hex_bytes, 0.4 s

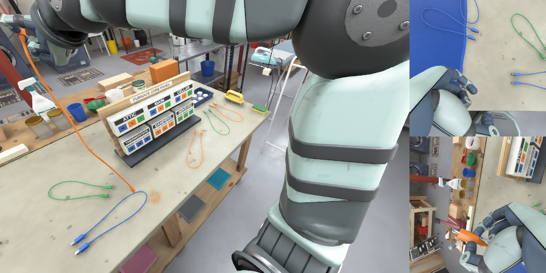R -333 78 343, -99 -10 2, -7 83 56, 4, tips 16 26 90, 16 47 92, 5 38 53, -8 37 47. L -519 340 -11, 71 58 38, 67 -72 -16, 22, tips 13 -15 91, 14 -63 91, 5 -37 63, -8 -34 56. Base. Head -43 43. Camera 685, 0 68 73, 100 0 0

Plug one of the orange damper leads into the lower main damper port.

73B7888967B28027A9FFF8008008008008008008008008008008008007FA7FC7FB800800800BB0800800800800800800800800800800800800800800800800800
